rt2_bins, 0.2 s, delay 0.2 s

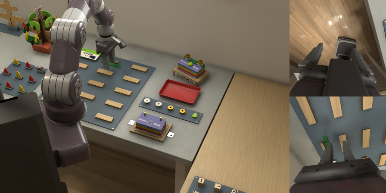R 459 -439 47, -1 0 -100, -67 74 0, 32. L 451 236 100, 0 0 -100, 0 -100 0, 94. Base. Camera -987 -96 1235, 69 -24 -69, -35 -94 -3

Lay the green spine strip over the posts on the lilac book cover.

0 144 130 126 128 128 128 168 128 128 128 128 128 128 0 128 128 128
